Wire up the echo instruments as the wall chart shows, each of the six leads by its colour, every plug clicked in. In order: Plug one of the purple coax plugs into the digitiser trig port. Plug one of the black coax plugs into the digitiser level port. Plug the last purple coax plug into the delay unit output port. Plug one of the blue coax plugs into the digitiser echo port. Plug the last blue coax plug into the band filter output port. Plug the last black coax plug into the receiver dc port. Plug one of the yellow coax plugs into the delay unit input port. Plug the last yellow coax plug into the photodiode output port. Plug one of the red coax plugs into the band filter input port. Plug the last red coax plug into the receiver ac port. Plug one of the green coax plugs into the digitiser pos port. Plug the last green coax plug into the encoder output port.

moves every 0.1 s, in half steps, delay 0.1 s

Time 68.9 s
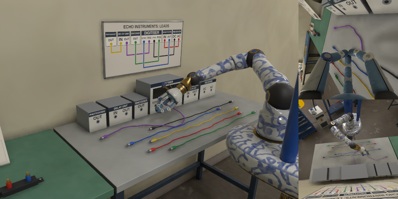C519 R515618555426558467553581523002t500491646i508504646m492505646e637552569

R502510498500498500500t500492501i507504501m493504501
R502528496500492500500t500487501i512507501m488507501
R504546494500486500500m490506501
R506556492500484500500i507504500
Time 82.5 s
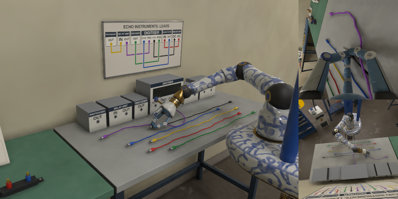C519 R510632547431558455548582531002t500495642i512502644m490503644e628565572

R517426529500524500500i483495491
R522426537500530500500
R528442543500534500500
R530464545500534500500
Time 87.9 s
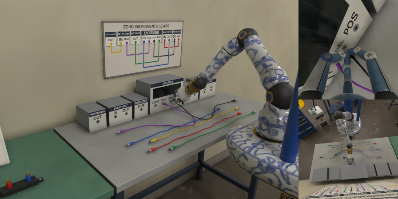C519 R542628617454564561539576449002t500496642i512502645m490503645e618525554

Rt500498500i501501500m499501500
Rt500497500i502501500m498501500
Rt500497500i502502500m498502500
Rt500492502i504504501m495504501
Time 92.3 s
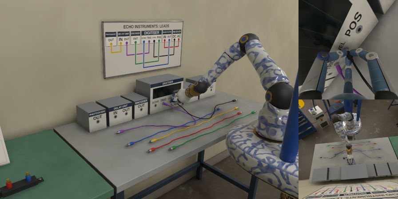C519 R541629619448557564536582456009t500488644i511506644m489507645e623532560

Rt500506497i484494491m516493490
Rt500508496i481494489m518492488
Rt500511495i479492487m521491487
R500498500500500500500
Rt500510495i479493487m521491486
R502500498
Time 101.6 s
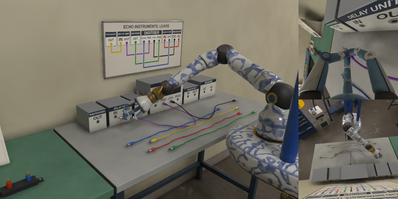C519 R474621541417556490555583506003t500494641i511502643m489503644e593540553

R512494507502536500500i486497493
R512494507502536500500e467444429
R512496509500538500500
R510498510500538500500
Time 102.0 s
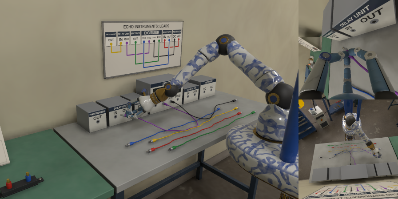C519 R477620544417555512554583491003t500494641i511502643m489503644e587529540

R510500510502536500500i485498492
R510500508502536500500m515497492
R510500508502536498500t500502499
R508504510502538498500
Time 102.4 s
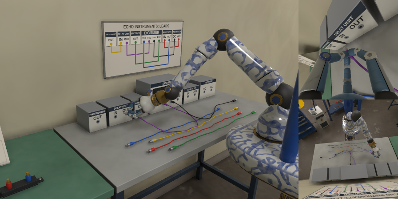C519 R480620547423555534549584477003t500494641i511502643m489503644e581525529

R506506510502538500500
R505510512500536500500
R503512514500536500500
R501516516500534498500
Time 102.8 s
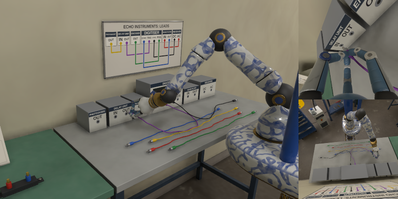C519 R482622551435554554541584464003t500494641i511502643m489503644e575526522

R495524518500528498500
R491526520500522500500
R491524520502518500500
R493520514502512500500
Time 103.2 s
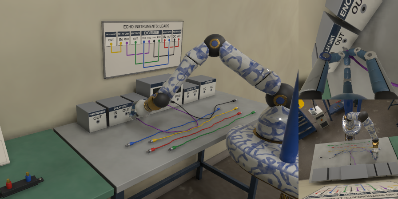C519 R482627556448555565534584457003t500494641i511502643m489503644e569533520

R494512508500506500500
hold
hold
hold
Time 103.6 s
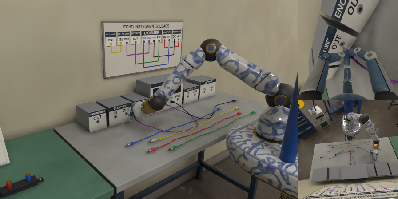C519 R481629558451555568532584456003t500494641i511502643m489503644e567535520

R500500502498502498500
R498500504496504496500
R496498506494504494500m516497492
R494498508494504494500
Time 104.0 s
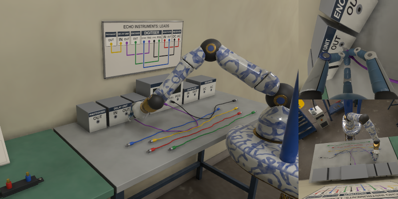C519 R480629558454558567533582453003t500494641i511502643m489503644e567536520

R494498508494502496500
R494500508m516497491
R494498508500502500500
R494498506
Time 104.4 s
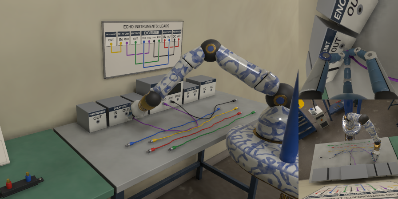C519 R479629560456560566533580450003t500494641i511502644m489503644e567537521

R494500504500500500500
R496500506
R496500506
R496500504i485498492
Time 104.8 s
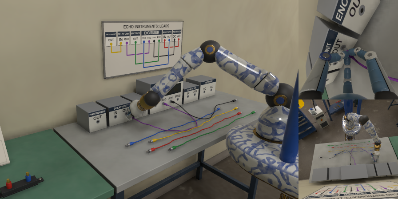C519 R478629561456560566534580450003t500494641i511502644m489503644e567537521

R496498504
hold
Rt500502499
hold
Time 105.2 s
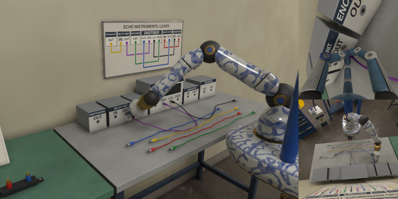C519 R478629562456560566534580450003t500495641i511503644m489504644e567538521

hold
R496500506m515496492
R492500510
R491500512
R489500513
R489500517
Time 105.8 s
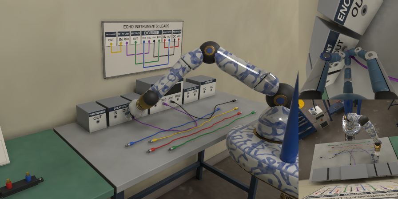C519 R477629563456561566534580450003t500495641i511504644m490505644e566539522

R489500517i485495492m513493492
R491500514
hold
R500502504
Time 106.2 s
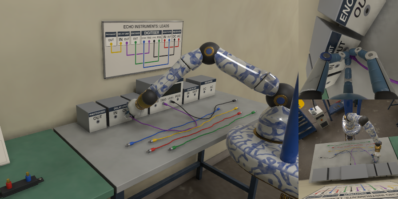C519 R476629564456561566534579450003t500495641i512503644m490505644e566539522

R504502498i485495492
R506500496
R508498494t500502499i486497493m514496492
hold
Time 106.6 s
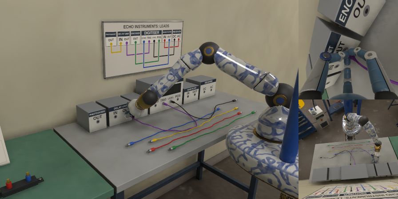C519 R476629564456560566534580450003t500494641i511501644m489503644e567539522

Rt500503498i486499493
Rt500502499m515497492
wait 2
R502500496
R500500498
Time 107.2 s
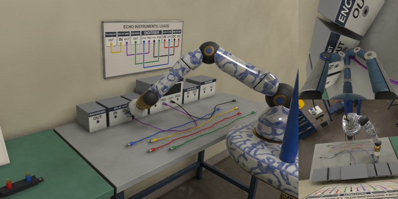C519 R476629564456560567533580450003t500494641i511501644m489503644e567539522

R498498500
R498498502
R498500502m515496491
R498500502i485498492
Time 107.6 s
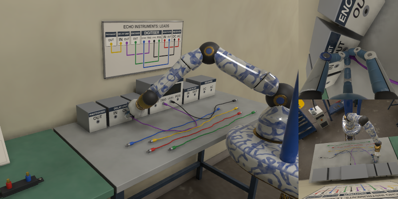C519 R476629564456560566534580450002t500495641i511502644m489503644e567539522

hold
Ri485499492
Rm515496491
hold
Ri489497494m511497494
Rt500501500i496500498m504499498
R498500504t500499500i501500500m499500500
Rt500498500i501501500m499501500
Rt500497500i502501500m498501500
